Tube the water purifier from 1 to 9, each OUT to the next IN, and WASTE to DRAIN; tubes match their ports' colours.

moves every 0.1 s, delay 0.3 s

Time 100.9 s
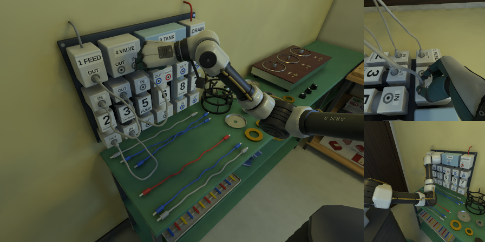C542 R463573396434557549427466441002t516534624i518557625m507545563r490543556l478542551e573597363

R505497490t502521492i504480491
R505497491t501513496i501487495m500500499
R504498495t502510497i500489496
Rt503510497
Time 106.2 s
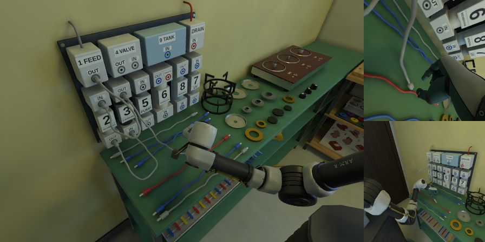C542 R513650381533593519450500586011t515528624i515565625m507542572r490541564l478539558e581627323

R507503503495504510500m500501501
R508503503495504510500m500501501
R506503502497503508500
R503500500498502504500
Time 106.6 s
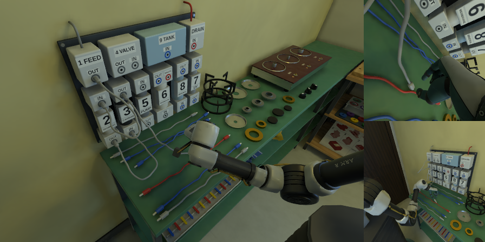C542 R514651382526596514453500588011t515528624i515565625m506543573r490540566l479539559e585628326

hold
hold
hold
R499503498503497496500
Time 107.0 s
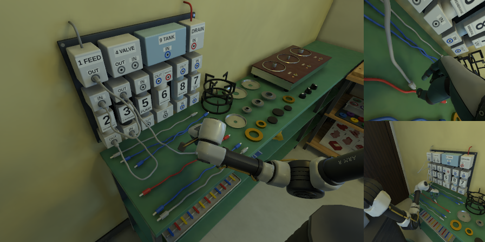C542 R515652383519598510455500589011t515528624i515565625m506543574r490540566l479539559e589628328

R498508497505494491500
R496513495506493489500
R495514495505494490500
R495514495503496494500
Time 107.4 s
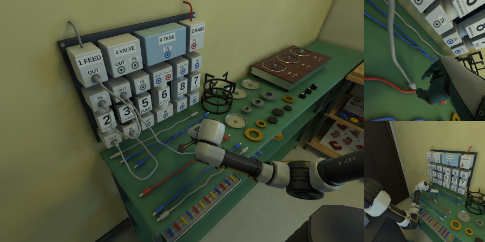C542 R515653383522597513453499588011t515528624i515565625m506543574r490540566l479539559e588628328

R496511496
R498506498
hold
hold
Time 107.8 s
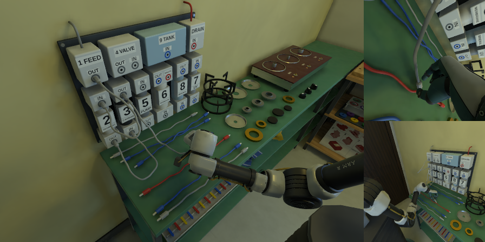C542 R513660381532592520447500585011t515528624i515565625m506543574r490540566l479539559e584629321

hold
Rt500505500i500495500
hold
Ri500495500
Rt500504500i501495500
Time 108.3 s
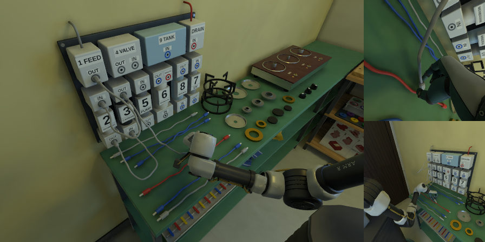C542 R513661381532593520447500585011t515528624i515565625m506543574r490540566l479539559e584629321

Rt500501499i500497499
Rt501507498i501493498m500500499r500500499l500500499
Rt501512496i502488495m500500497r500500497l500500497
Rt501514495i502487495l501500497
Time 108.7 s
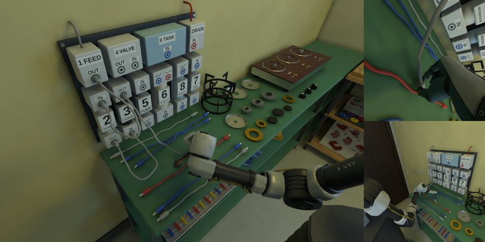C542 R513661381532593520447500585005t515532625i516560626m506543574r490540566l479539559e584629321

Rt501514496m500500497r500500497
Rm500500497r500500497l501501498
Rm500500497l500500498
Rt502514496m500500497r500500497l500500498
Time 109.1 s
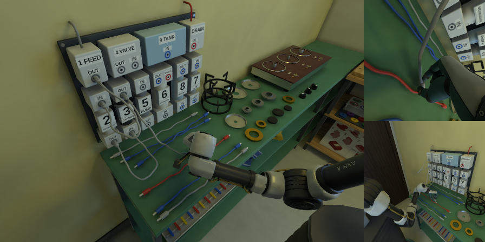C542 R513661381532593520447500585003t515533624i516559625m506544571r490540563l479539557e584629321

Rm500500497l500500498
R500496499m500500497r500501497l500501498
R500487499
R500476500m500500497r500501498l500501498
R498466500500498501500
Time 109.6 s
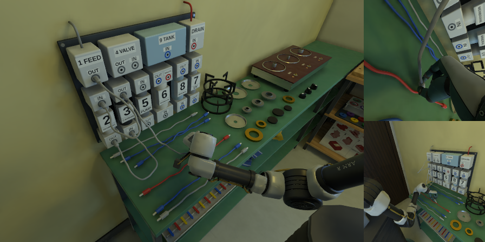C542 R513661381532593520447500585003t515534624i516559625m506544567r490540559l479540554e584629321

R495459501501494501500
R489453503502485503500m500501499r500501499l500501499
R482451505504476505500
R477451505506470506500
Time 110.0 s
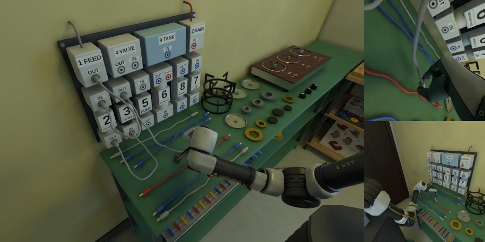C542 R512651381531593521445499584003t515534624i516559625m506544564r490541557l478541552e582628324

R475451505508468507500r499502499
R474451504509468507500
R473450503510468507500
R471448502511469506500
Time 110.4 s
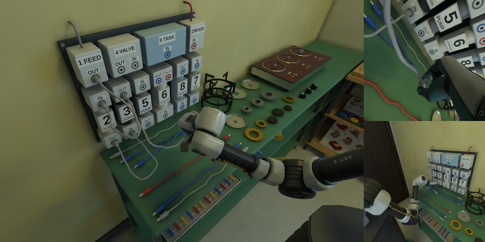C542 R505634384518593533424492565003t515534624i516559625m507545563r490542556l478542551e582626329

R471446502512469506500
R472445501513469507500
R475446501513469507500
R477445498513469507500
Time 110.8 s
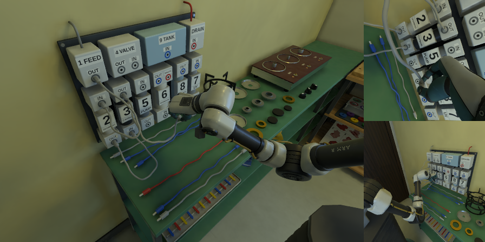C542 R493614386492588547405478523004t515534624i516559625m507545563r490543555l478542551e583621341

R479448497513471507500
R480451497512472508500
R481456501511476509500
R481466508508482508500
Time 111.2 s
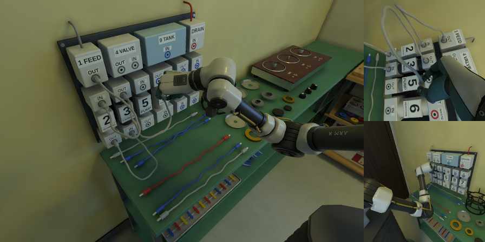C542 R481592386462576553408470477004t515534624i516559625m507545563r490543555l478542551e583610356

R480479515504489505500
R482490517
R486496514500499501500
R493498508
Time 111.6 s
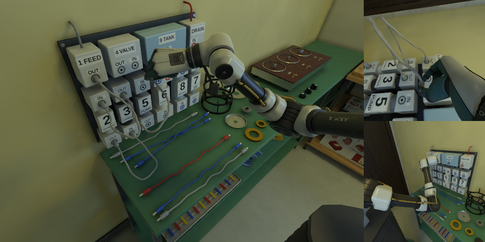C542 R471574388436562546426466442003t515534624i516559625m507545563r490543555l478542551e579597366

hold
hold
hold
hold
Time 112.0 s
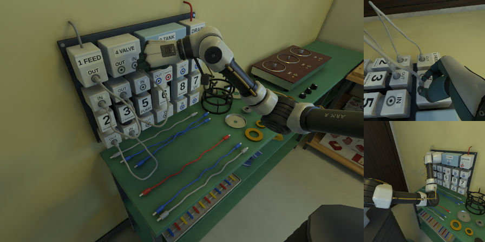C542 R466573393434561544428466440003t515534624i516559625m507545563r490543555l478542551e574596365

R497499502
R494499505499501499500
R493498506
R495497505500501500500
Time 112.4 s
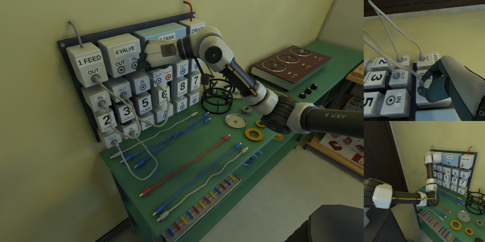C542 R466572393434561544428465440003t515534624i516559625m507545563r490543555l478542551e574596365

R498498502
hold
hold
hold
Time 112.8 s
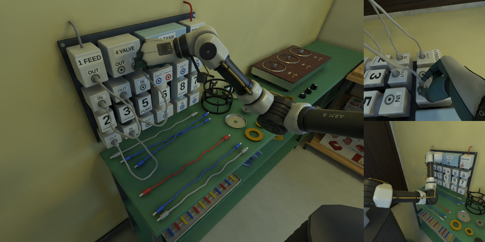C542 R463573396435562545427465441004t516534624i516559625m507545563r490543555l478542551e571595364

R498498502t502521492i504481493r500500501
R496498505t503528488i505474489
R495498507i504474488
R495499507t501528488i503473487
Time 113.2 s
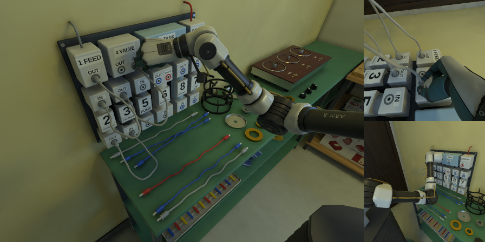C542 R463573396435562545427465441004t516534624i516559625m507545563r490543555l478542551e571595363

Rr500500499
R496500505
hold
hold
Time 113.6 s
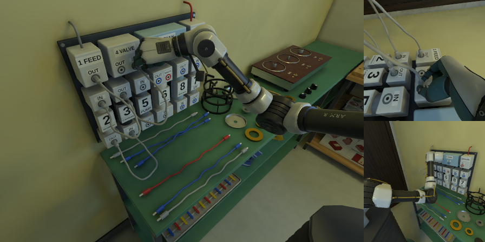C542 R463572397435562544427465441002t518535624i516559625m507545563r490543556l478542551e569594363

R498500506
R499501507
R499501507
hold
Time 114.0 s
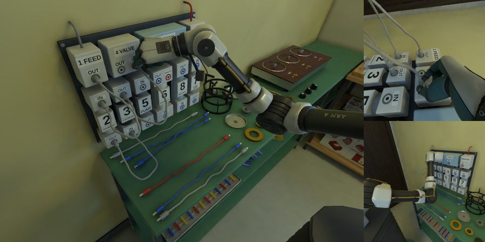C542 R463572397435562544427465441002t518534624i516559625m507545563r490543556l478542551e569594363

hold
hold
hold
R500500502t500521491i503479491
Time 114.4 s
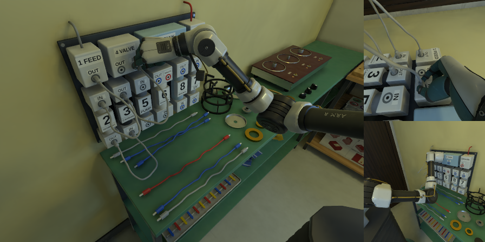C542 R463572397435562544427465441002t517534624i516559625m507545563r490543556l478542551e570594364

R502500498t500507498i501493498
R504500495501500500500t501499500i501501500
R506499492t501497500i500503500
R508498487501499500500t502496500i500504500
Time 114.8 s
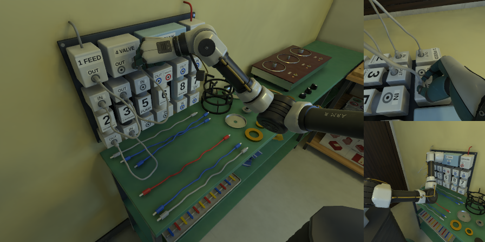C542 R463572397435562544427465441003t516534624i516559625m507545563r490543556l478542551e570594364

R509497485t501496500
R507497489500499501500t500497500m500500502r500499501l500499501
Rt499498500m500501504r500499502
Rt498499500i499501500m500499506r500498506l501498505
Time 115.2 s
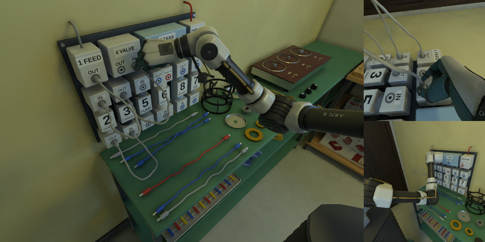C542 R465573395434561544428466440009t517531624i516563625m507545563r490543556l478542551e574595365

Rm500499503r500499504l501499504
Rm500498505r500499507l501499506
R502497498501500499500t499504500i500495500m500499506r500499506l501499505
R503497499r500499504
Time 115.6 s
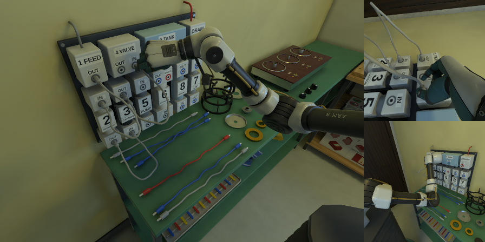C542 R466573393434561544428465440012t516528624i515565626m507544568r490541560l478540554e576596365

R503498500i501494500
Rt500503500i501494500
Rt500503500i501494500
R500498499i500494500
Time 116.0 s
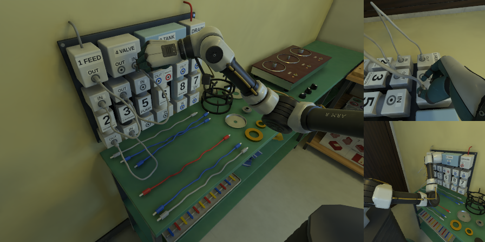C542 R467572393434561544428466439006t515531624i515561626m507543574r490540566l479539559e576595366

R499497500t500503500i501494499
R497498503t500503501i501493499
R496498505t500504500i501494498
R495498507t500505500i500499500
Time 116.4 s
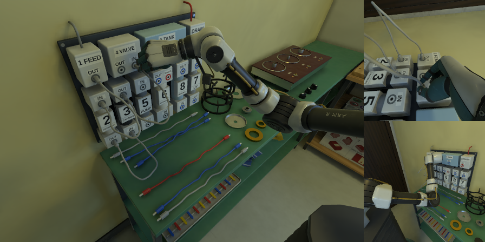C542 R467573393434561544428466439000t515534624i516555626m507543574r490540566l479539560e576595366

R493498509t500503499i500499500
R492498511t502519493i503483493m500500499r500500499l500501499
R491500511t500518494i503482493m500500497r500500497l500500498
R491500512t499512496i502489496l500500498
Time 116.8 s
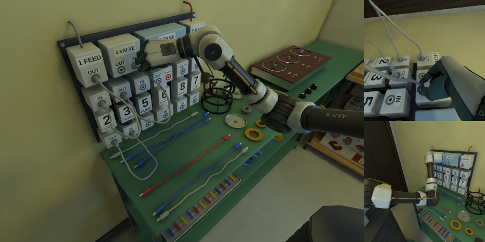C542 R466572394434561544428466439000t515535625i517552626m507543574r490540566l479539560e574595365

R492502512t499510497i502490497l500500498
Rt498510497
hold
R494502510
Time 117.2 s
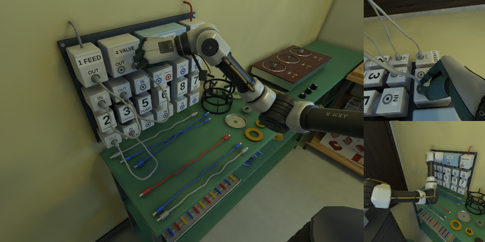C542 R464571395434561543429466439000t518536625i517553626m507543572r490540564l479539558e571593365

hold
hold
hold
R497502506
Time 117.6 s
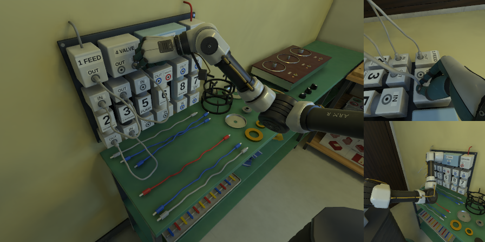C542 R464571396434561543429466439000t519535625i518553626m507543571r490540563l478539557e570593365

R499502503
R501502499
R503501496
R503500495
R504497494
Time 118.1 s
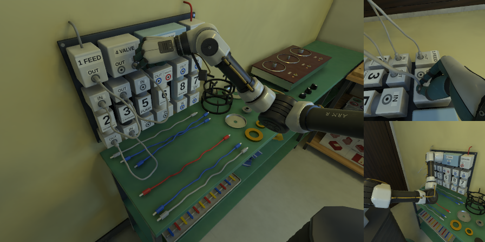C542 R464571395434561543428466439000t518535625i517553626m507543571r490540563l478539557e571594365

R508491493
R512483492
R515478490
R516479493t501508498i501492497r500501500
